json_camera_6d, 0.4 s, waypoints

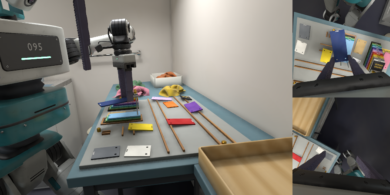R -174 -51 303, 7 96 26, -89 17 -41, 128. L -77 -3 716, 7 96 27, -46 -21 86, 55. Base. Camera 294, -7 -96 -26
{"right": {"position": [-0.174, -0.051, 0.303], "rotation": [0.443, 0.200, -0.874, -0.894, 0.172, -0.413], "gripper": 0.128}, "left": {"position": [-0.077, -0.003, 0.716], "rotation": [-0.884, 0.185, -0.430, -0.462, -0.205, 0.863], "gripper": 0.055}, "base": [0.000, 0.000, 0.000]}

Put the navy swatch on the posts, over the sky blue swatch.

{"right": {"position": [-0.174, -0.051, 0.303], "rotation": [0.442, 0.200, -0.874, -0.894, 0.171, -0.413], "gripper": 0.128}, "left": {"position": [-0.073, -0.014, 0.736], "rotation": [-0.993, 0.091, -0.076, -0.097, -0.249, 0.964], "gripper": 0.047}, "base": [0.000, 0.000, 0.000]}
